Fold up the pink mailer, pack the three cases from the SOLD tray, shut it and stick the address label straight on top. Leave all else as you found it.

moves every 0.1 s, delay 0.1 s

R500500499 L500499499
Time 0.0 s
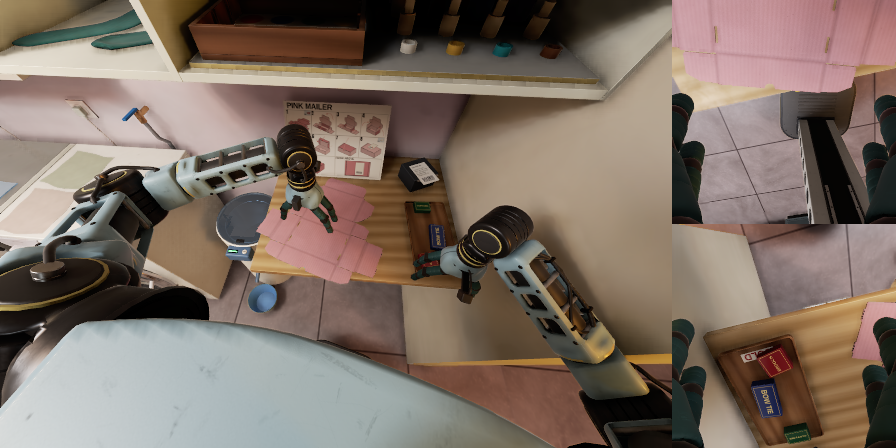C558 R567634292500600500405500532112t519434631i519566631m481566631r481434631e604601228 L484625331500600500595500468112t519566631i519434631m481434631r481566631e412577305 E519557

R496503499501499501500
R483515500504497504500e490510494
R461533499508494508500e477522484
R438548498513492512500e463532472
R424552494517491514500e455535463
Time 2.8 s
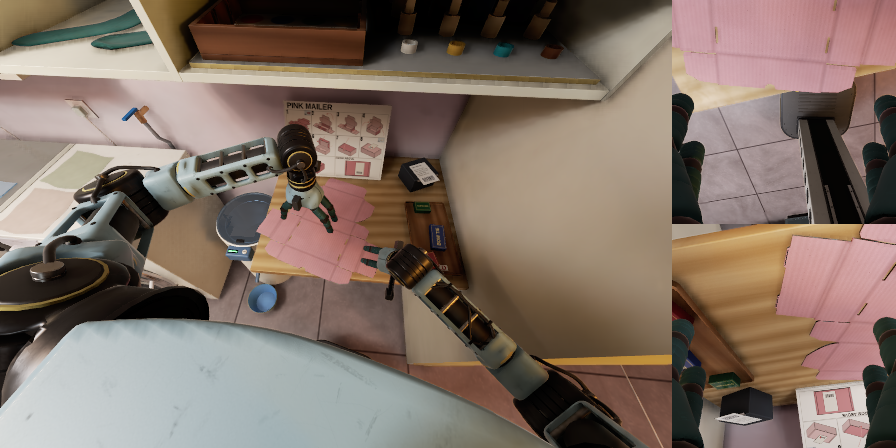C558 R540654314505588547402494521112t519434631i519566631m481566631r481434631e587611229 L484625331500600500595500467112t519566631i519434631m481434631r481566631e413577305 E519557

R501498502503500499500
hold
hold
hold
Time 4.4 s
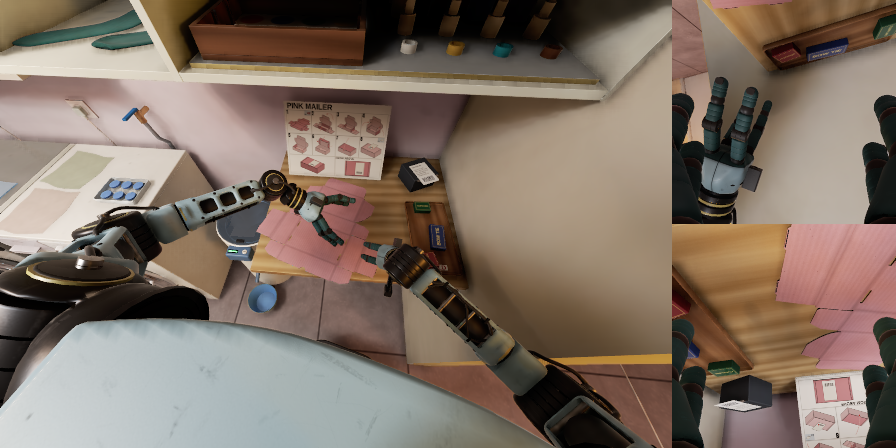C558 R540654316506586550402495521112t519434631i519566631m481566631r481434631e588611231 L506640340585552493516486598112t519566631i519434631m481434631r481566631e407589293 E519557

L462529544474452490500
L476518524485472495500
hold
hold
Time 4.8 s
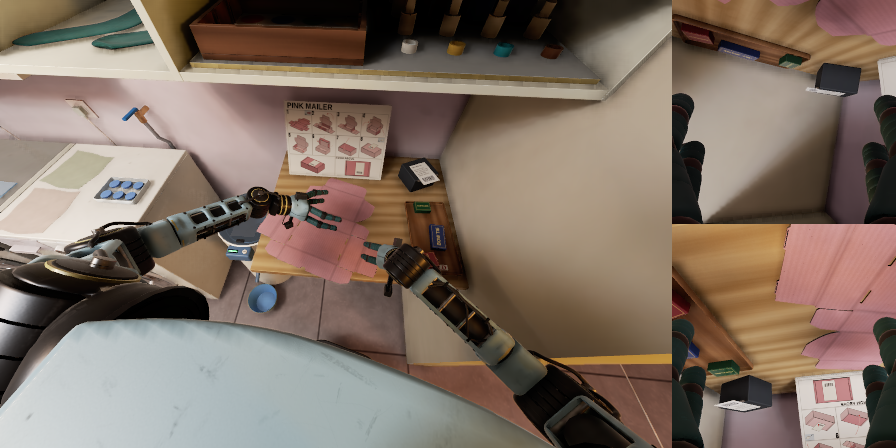C558 R540654316506586550402495521112t519434631i519566631m481566631r481434631e588611231 L497647354587545522468515594112t519566631i519434631m481434631r481566631e405592287 E519557

hold
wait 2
L500499498
hold
L502497501498497498500
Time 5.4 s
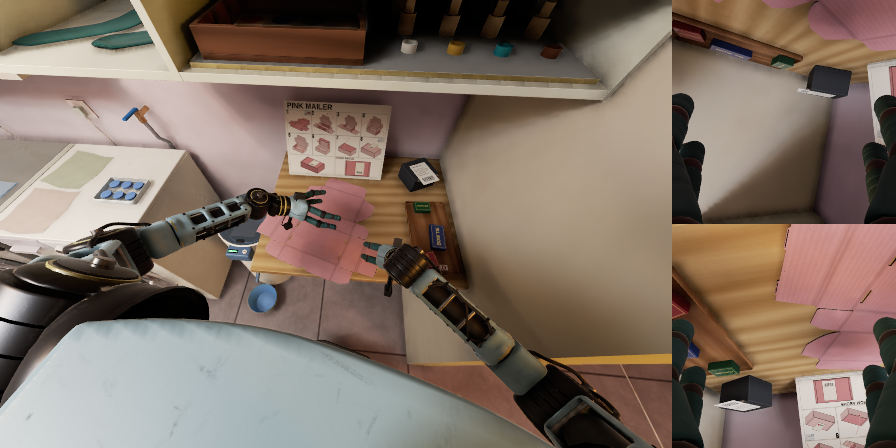C558 R540654316506586550402495521112t519434631i519566631m481566631r481434631e588611231 L495648355586545525464517592112t519566631i519434631m481434631r481566631e404592287 E519557

L505494507493491495500
L510489516486483489500
L514483525477473482500e509503507
L516480534467464474500e512503510
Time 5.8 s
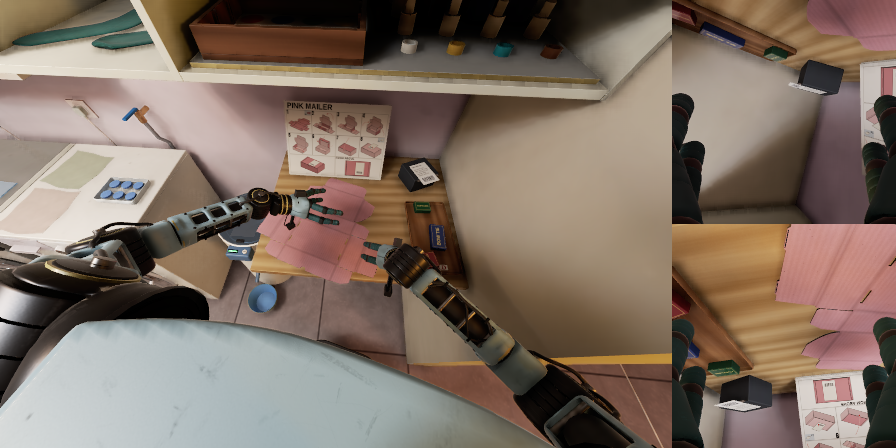C558 R540654316506586550402495521112t519434631i519566631m481566631r481434631e588611231 L496647357586543529458524588112t519566631i519434631m481434631r481566631e405592287 E519557

L516478542456456466500
L513480547447449459500
L509485549439443452500
L505495546433438447500e524505517
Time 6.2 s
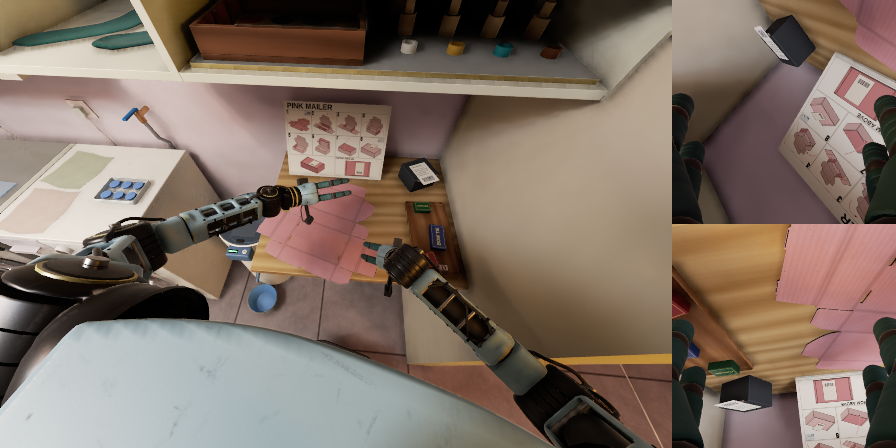C558 R540654316506586550402495521112t519434631i519566631m481566631r481434631e588611231 L501640371579532552445575538112t519566631i519434631m481434631r481566631e409593290 E519557

L501506539428434443500e526503518
L499517528426430442500e528501520
L498527515426425442500e532500522
L499533504428422450500e539500523
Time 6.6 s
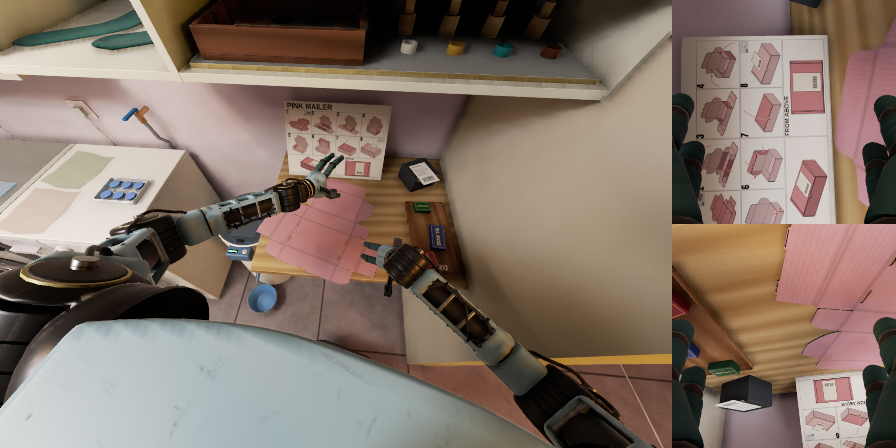C558 R540654316506586550402495521112t519434631i519566631m481566631r481434631e588611231 L501641383559538572493590458112t519566631i519434631m481434631r481566631e416594295 E519557

L499534494431423464500e547500524
L492530488436430480500e552499523
L481524483439440492500e551495522
L476516476443451499500e547492519
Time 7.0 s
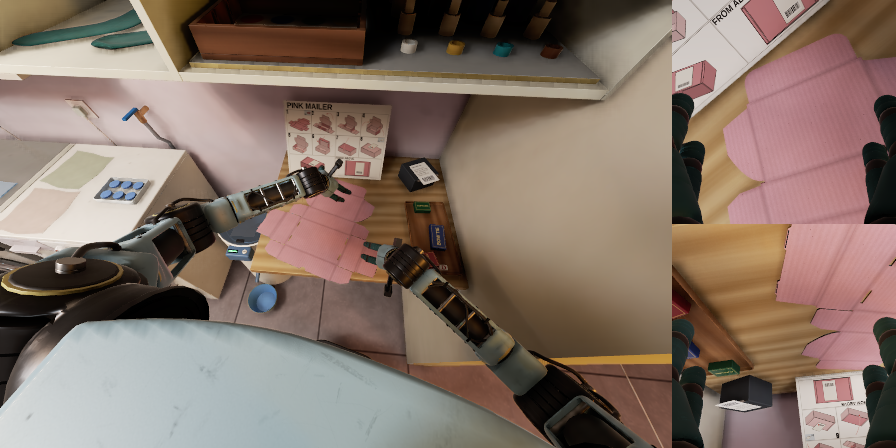C558 R540653316506586550402495521112t519434631i519566631m481566631r481434631e587611231 L498653385521577561577525442112t519566631i519434631m481434631r481566631e428594302 E519557

L479508469447462500500
L488502464454473499500
L495497465463481498500
L500496472473489498500
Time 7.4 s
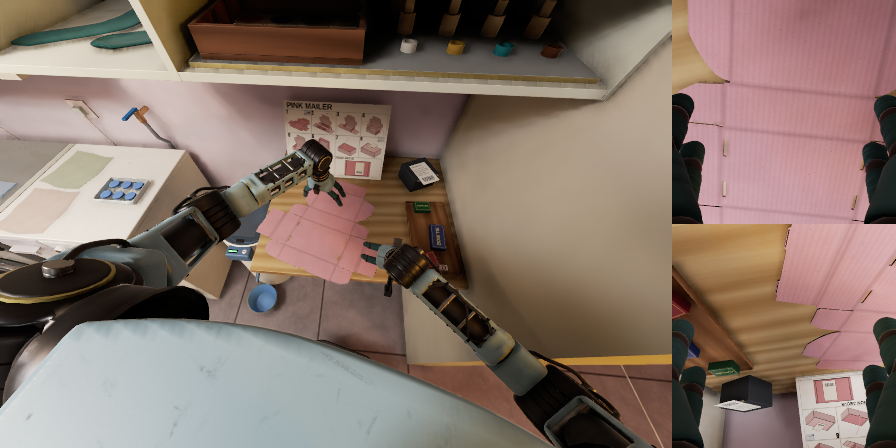C558 R540653316506586550402495521112t519434631i519566631m481566631r481434631e587611231 L492657375505598517596500471112t519566631i519434631m481434631r481566631e440592307 E519557

L501496482484494499500
hold
hold
hold
